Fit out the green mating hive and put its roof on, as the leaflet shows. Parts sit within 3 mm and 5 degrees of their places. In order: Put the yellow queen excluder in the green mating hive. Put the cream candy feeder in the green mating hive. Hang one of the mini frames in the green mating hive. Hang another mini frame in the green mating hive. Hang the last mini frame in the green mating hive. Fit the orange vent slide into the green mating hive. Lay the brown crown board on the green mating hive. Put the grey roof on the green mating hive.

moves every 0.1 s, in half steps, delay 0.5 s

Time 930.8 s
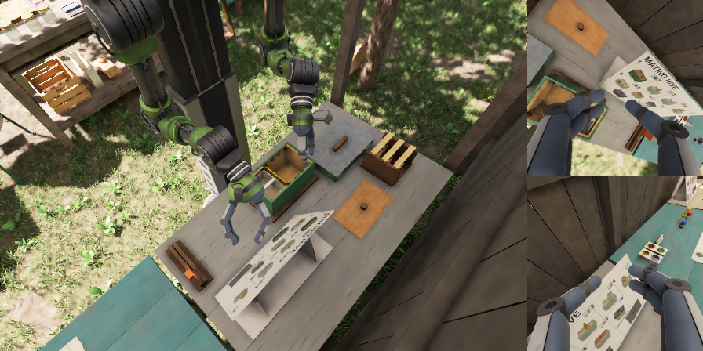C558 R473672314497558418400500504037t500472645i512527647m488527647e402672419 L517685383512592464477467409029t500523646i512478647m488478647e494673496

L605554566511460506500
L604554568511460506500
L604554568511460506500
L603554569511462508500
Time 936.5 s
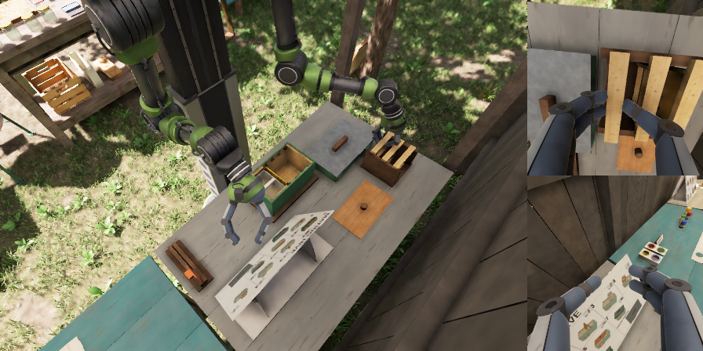C558 R473673314497558418400500504037t500472645i512527647m488527647e402672419 L601742438497600504571505430016t500516644i512483646m488483646e508674474

L466420472501518496500
L450440457500532493500
L436460449500540493500
L424472448499544494500
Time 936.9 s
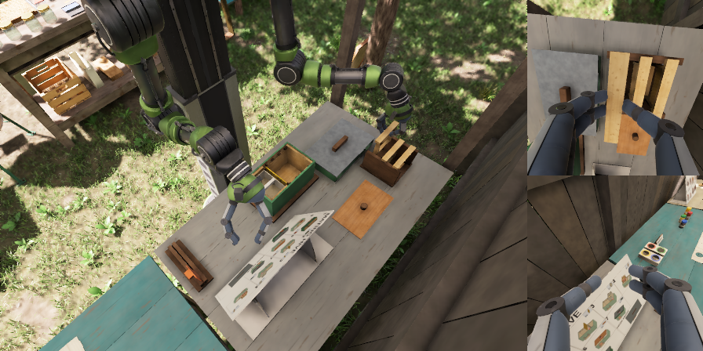C558 R473672314497558418400500504037t500472645i512527647m488527647e402672419 L601725439497600504571505430016t500516644i512483646m488483646e508674474

L414480451501544496500
L408484456501544496500
L405488464502544497500
L404492471501544498500
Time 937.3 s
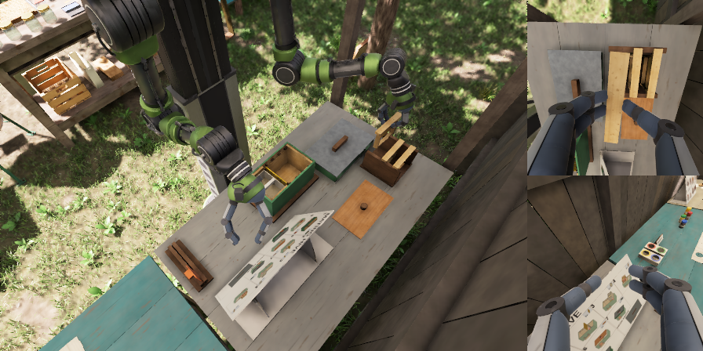C558 R473673314497558418400500504037t500472645i512527647m488527647e402672419 L596710434500600504564503423016t500516644i512483646m488483646e506674474

L406494479503546500500
L405496484502546501500
L402498487502546501500
L400500490502544501500
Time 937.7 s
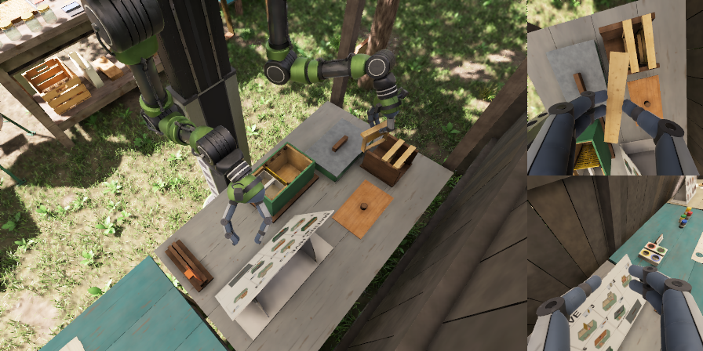C558 R473673314497558418400500504037t500472645i512527647m488527647e402672419 L582706425505600504542502409016t500516644i512483646m488483646e499675477

L399500495503544502500
L401500499503544502500
L403500500502544504500
L406500499500546503500
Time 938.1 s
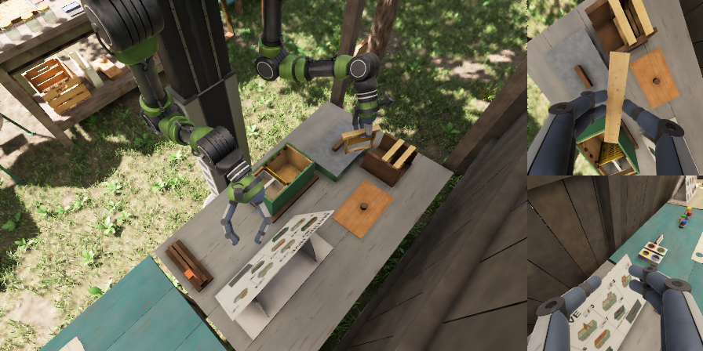C558 R473673314497558418400500504037t500472645i512527647m488527647e402672419 L566705421508600505516503401016t500516644i512483646m488483646e491674482

L409500502500546503500
L410500503500546503500
L412500504502544504500t500482493i500517493m500517493
L414500505502544504500
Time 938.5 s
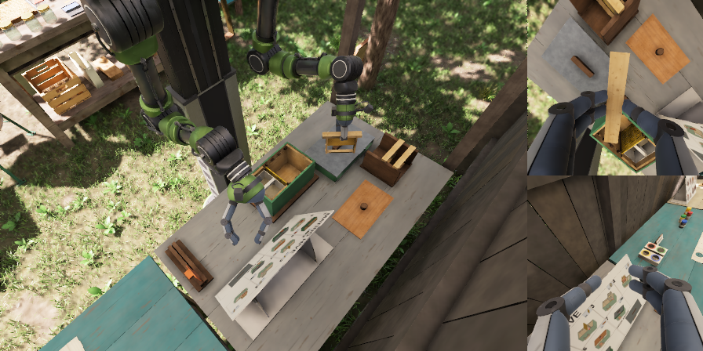C558 R473673314497558418400500504037t500472645i512527647m488527647e402672419 L549705420508600504489505401016t500516644i512483646m488483646e484673490

L418504509502544504500
L422510511502544504500
L428528513504536505500
L439548512504526505500
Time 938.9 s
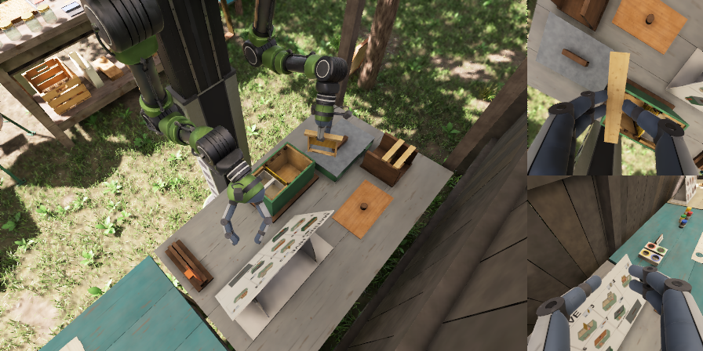C558 R473673314497558418400500504037t500472645i512527647m488527647e402672419 L533705420508600503462506408016t500516644i512483646m488483646e481671498

L460570510502516504500
L479586504
L492594501
L497594500
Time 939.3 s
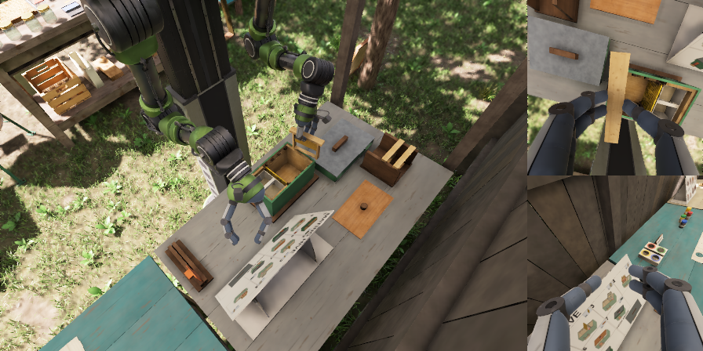C558 R473672314497558418400500504037t500472645i512527647m488527647e402672419 L518706421507600502439506421016t500517645i512484646m488484646e482669505

L499584502
L499568502
L499540502
L499518502
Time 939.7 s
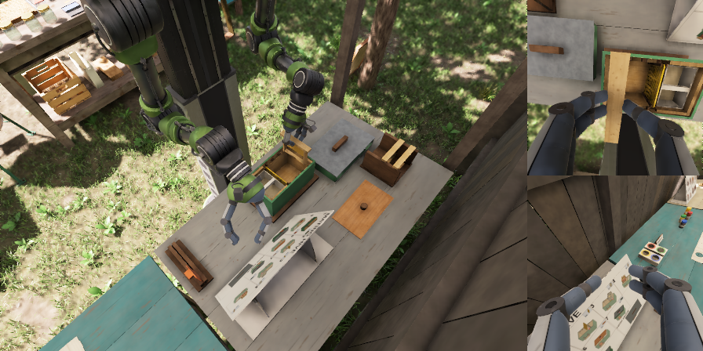C558 R473672314497558418400500504037t500472645i512527647m488527647e402672419 L510716422505600503430506429016t500517645i512484646m488484646e483667511

hold
hold
hold
L500506500501498498500
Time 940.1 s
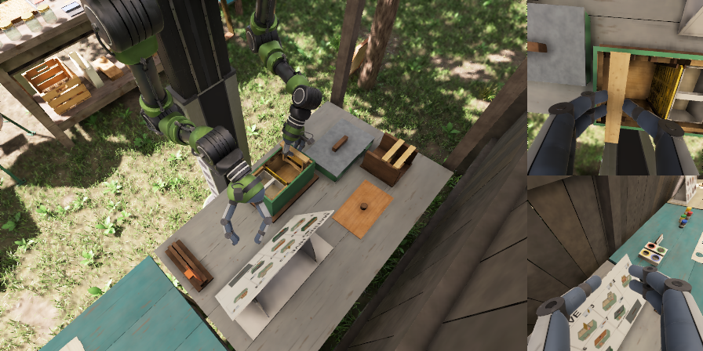C558 R473672314497558418400500504037t500472645i512527647m488527647e402672419 L510732422505600503429506429016t500517645i512484646m488484646e483667511

L500514500504498498500
L500518500
L500520500
L500518500
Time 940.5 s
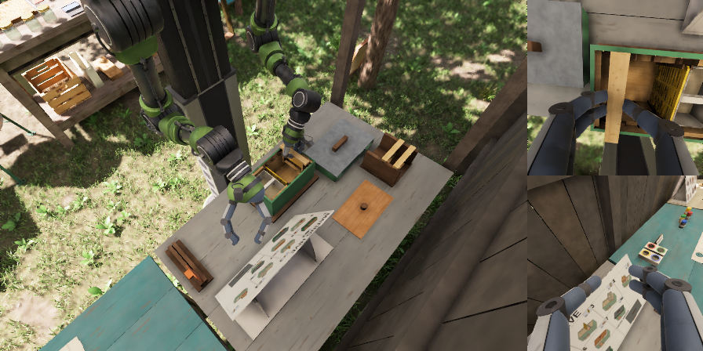C558 R473672314497558418400500504037t500472645i512527647m488527647e402672419 L510734422505600503429506429016t500517645i512484646m488484646e483667511

L499518502
L499518502
L499518502
hold
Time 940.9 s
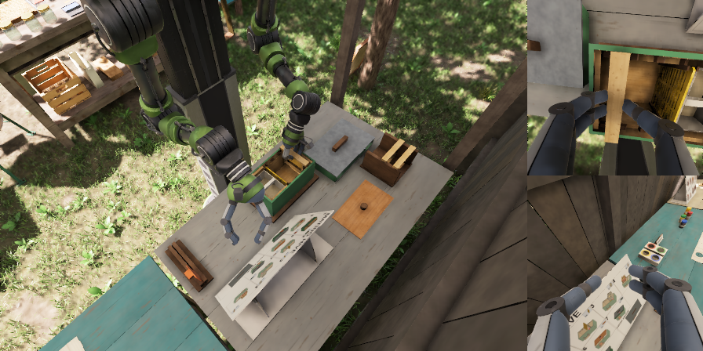C558 R473672314497558418400500504037t500472645i512527647m488527647e402672419 L510736422506600505430507429016t500517645i512484646m488484646e484667510

hold
L500500500
hold
hold
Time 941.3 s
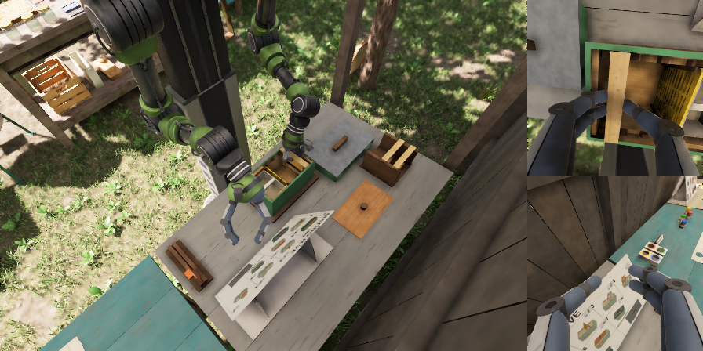C558 R473672314497558418400500504037t500472645i512527647m488527647e402672419 L510740422506600505430508429016t500517645i512484646m488484646e484668510

Lt500491497i500508497m500508497
Lt500499500i500501500m500501500
L498500499t500501500i500499500m500499500
Lt500502500i500497500m500497500
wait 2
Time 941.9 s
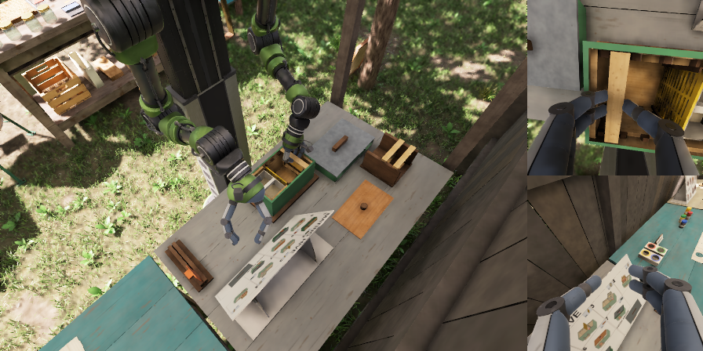C558 R473672314497558418400500504037t500472645i512527647m488527647e402672419 L510741422506600505430508429016t500517645i512484646m488484646e484668510

hold
hold
L499498502
L499494502m500499500
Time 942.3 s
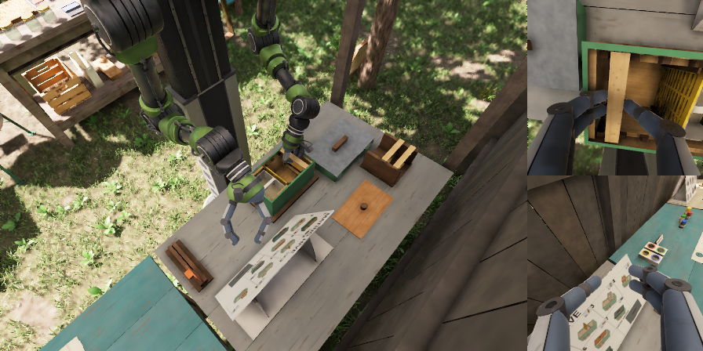C558 R473672314497558418400500504037t500472645i512527647m488527647e402672419 L510741422506600505430508429021t500520645i512481646m488482646e485668509

L499492502
L500490500t500501500i500499500m500499500
Lt500502500
hold
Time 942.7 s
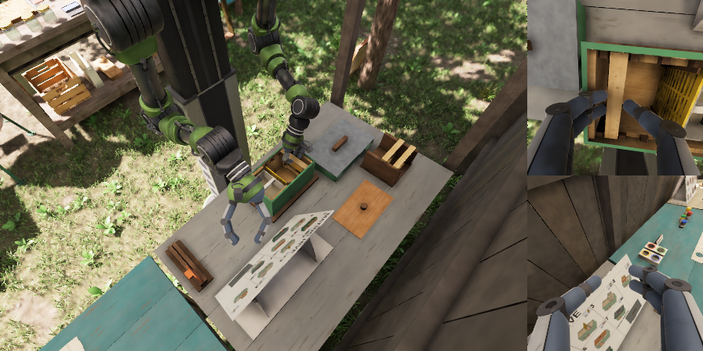C558 R473672314497558418400500504037t500472645i512527647m488527647e402672419 L510741422506600505430508429022t500520645i512481646m488481646e485668509

L499498502
hold
hold
hold
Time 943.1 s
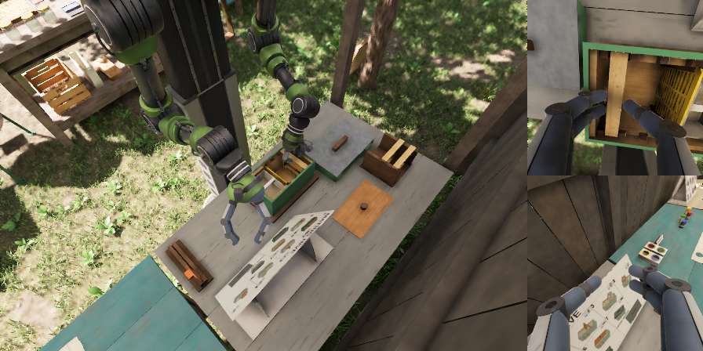C558 R473672314497558418400500504037t500472645i512527647m488527647e402672419 L510740422506600505430507429024t500520645i512480646m488480646e485668510

L499480502
L500458500
L504434501
L513426500498498499500t500502500i500498500m500498500
L534436495498486496500
L554456488496474495500
L572476484496462495500
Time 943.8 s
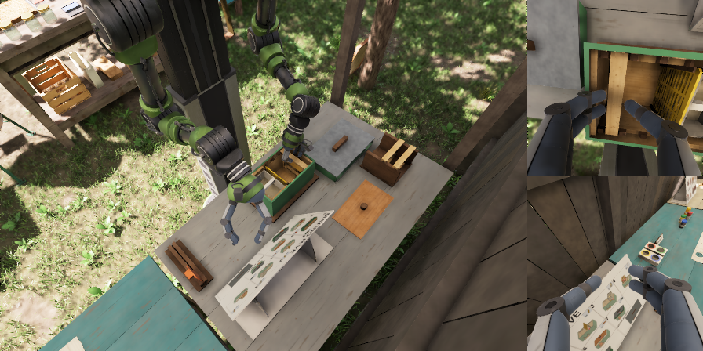C558 R473672314497558418400500504037t500472645i512527647m488527647e402672419 L510739422506600505430507429025t500522645i512480646m488480646e484668510

L582488484497458498500
L587496487497454498500
L590498490498454496500
L592498491498454496500
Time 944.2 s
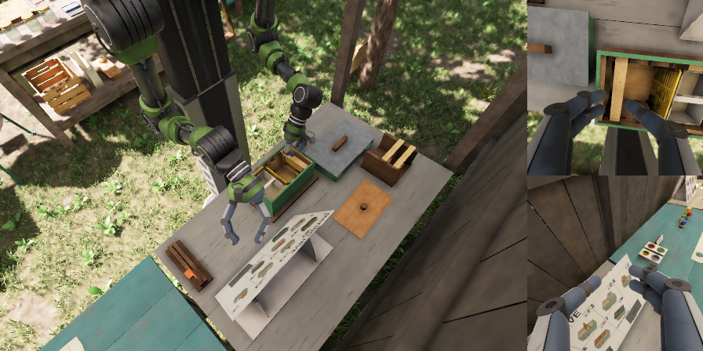C558 R473672314497558418400500504037t500472645i512527647m488527647e402672419 L512727422507600504432507427028t500523645i512478646m488478646e483667510

L596498492498454496500
L599498494498456496500
L602496494496456495500
L602496497495456496500
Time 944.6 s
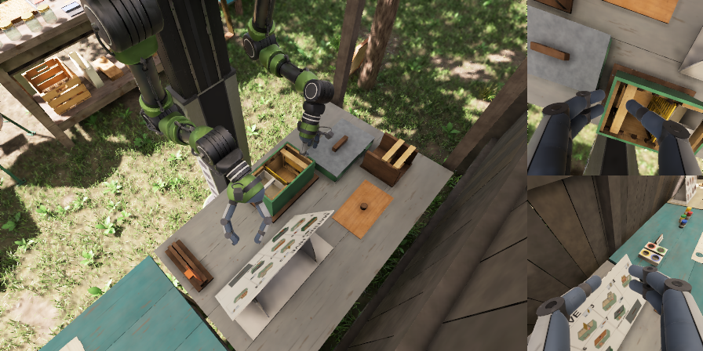C558 R473672314497558418400500504037t500472645i512527647m488527647e402672419 L525724419507600504451507413029t500524645i512478646m488478646e481669503

L607496497495454496500
L609498501495454496500
L612498504497454498500
L613500509497456498500
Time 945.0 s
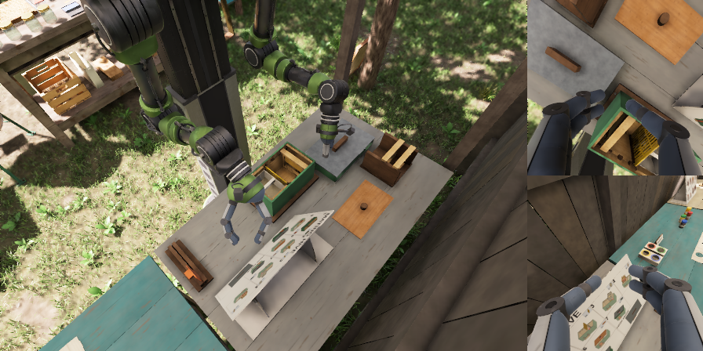C558 R473672314497558418400500504037t500472645i512527647m488527647e402672419 L542724417508600504477506403029t500524645i512478646m488478646e483672494

L612504514496456499500
L607508520497454500500
L605512523498454503500
L602518531498454503500
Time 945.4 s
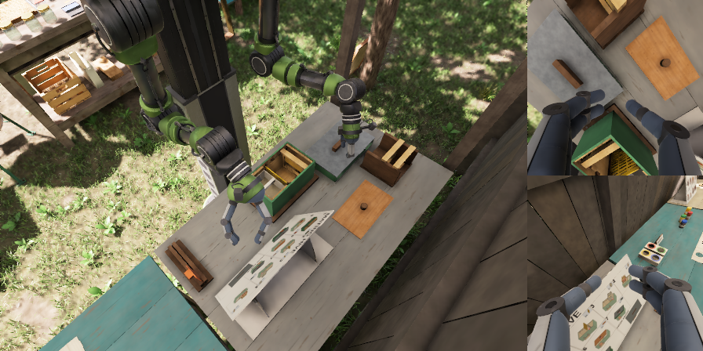C558 R473673314497558418400500504037t500472645i512527647m488527647e402672419 L561724416508600504504504400029t500524645i512478646m488478646e488674485

L598522536498456506500
L593528542498456506500
L589530544500458507500
L574528541500462507500
